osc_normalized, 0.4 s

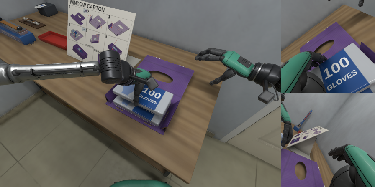R 518 -250 145, 46 49 -74, 50 55 67, 96, tips 15 -12 123, 21 106 124, 4 106 125, -12 106 122, -28 103 103. L 452 -11 86, -2 -8 -100, -85 52 -2, 96, tips 16 9 123, 20 -109 123, 4 -108 124, -13 -107 122, -28 -101 104. Base. Head 0 44. Camera 132 0 477, 63 0 -78, 0 -100 0

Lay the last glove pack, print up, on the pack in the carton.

[0.000, 0.000, 0.000, 0.000, 0.000, 0.000, -1.00, 0.000, 0.000, 0.000, 0.000, 0.000, 0.000, 0.000, 0.000, 0.000, 0.000, 0.000, 0.000, 0.000, 0.000, 0.000, 0.000, 0.013, -0.057, 0.000, 0.028, 0.000, -0.82, 0.000, 0.000, 0.000, 0.000, 0.000, 0.000, 0.000, 0.000, 0.000, 0.000, 0.000, 0.000, 0.000, 0.000, 0.000, 0.000, 0.000, 0.000, 0.000, 0.000]
